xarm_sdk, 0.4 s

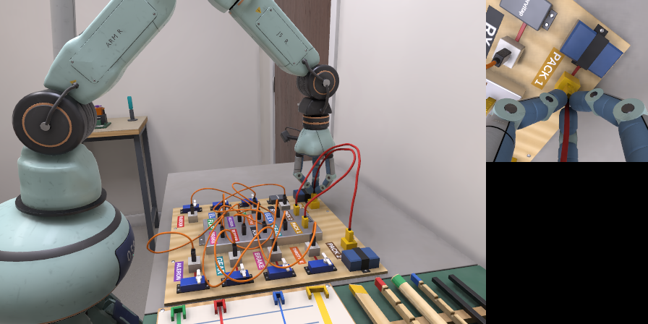R 506 13 58, 0 0 -100, 100 6 0, 5, tips 0 -9 147, 8 7 144, -10 7 144. Base. Camera 227 -670 367, 15 94 -31, 99 -17 -4
arm.set_servo_cartesian([505.8, 13.4, 58.1, 179.8, 0.0, 93.4])
arm.set_gripper_position(29)
arm.move_thumb(0.0, -8.8, 146.7)
arm.move_index(7.9, 7.0, 144.3)
arm.move_middle(-9.6, 7.1, 144.4)
base.move(0.0, 0.0, 0.0)

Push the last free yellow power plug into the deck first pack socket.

arm.set_servo_cartesian([505.8, 12.8, 71.3, 179.9, -0.1, 93.3])
arm.set_gripper_position(3)
arm.move_thumb(0.0, -7.5, 146.8)
arm.move_index(6.9, 4.3, 146.6)
arm.move_middle(-6.9, 4.3, 147.0)
base.move(0.0, 0.1, 0.0)
